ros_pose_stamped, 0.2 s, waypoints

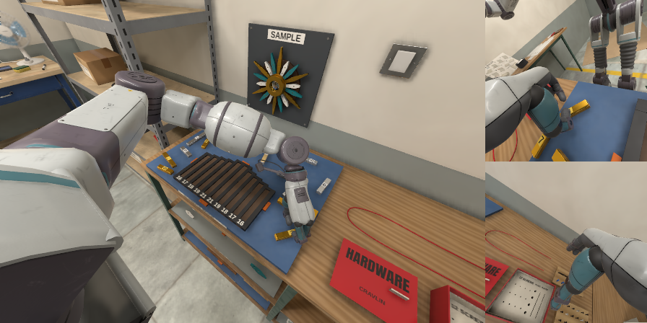R 556 -414 319, 0 0 -100, 100 0 0, 119, tips 21 -14 152, 30 130 154, 6 130 155. L 475 96 56, -7 -9 -99, 59 80 -12, 9, tips 24 -38 133, 26 -79 135, 8 -55 93. Base. Head 39 44. Camera 168 51 619, 56 45 -70, 63 -78 0
right_pose: {position: {x: 0.5564, y: -0.4142, z: 0.3194}, orientation: {x: 0.707, y: 0.707, z: 0.000, w: 0.000}}
right_gripper: {position: 0.1190}
right_thumb: {thumb_x: 0.0213, thumb_y: -0.0135, thumb_z: 0.1519}
right_index: {index_x: 0.0300, index_y: 0.1296, index_z: 0.1536}
right_middle: {middle_x: 0.0057, middle_y: 0.1302, middle_z: 0.1545}
left_pose: {position: {x: 0.4748, y: 0.0962, z: 0.0565}, orientation: {x: -0.315, y: -0.947, z: 0.055, w: 0.018}}
left_gripper: {position: 0.0089}
left_thumb: {thumb_x: 0.0242, thumb_y: -0.0375, thumb_z: 0.1330}
left_index: {index_x: 0.0264, index_y: -0.0791, index_z: 0.1353}
left_middle: {middle_x: 0.0083, middle_y: -0.0546, middle_z: 0.0929}
base: {forward: 0.0000, left: 0.0000, turn_left: 0.000}
head: {pan: 0.678, tilt: 0.774}

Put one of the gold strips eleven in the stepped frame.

right_pose: {position: {x: 0.5564, y: -0.4142, z: 0.3195}, orientation: {x: 0.707, y: 0.707, z: 0.000, w: 0.000}}
left_pose: {position: {x: 0.4753, y: 0.0961, z: 0.0409}, orientation: {x: -0.315, y: -0.947, z: 0.055, w: 0.017}}
left_gripper: {position: 0.0086}
left_thumb: {thumb_x: 0.0241, thumb_y: -0.0375, thumb_z: 0.1330}
left_index: {index_x: 0.0264, index_y: -0.0792, index_z: 0.1354}
left_middle: {middle_x: 0.0082, middle_y: -0.0549, middle_z: 0.0925}
base: {forward: 0.0000, left: 0.0002, turn_left: 0.000}
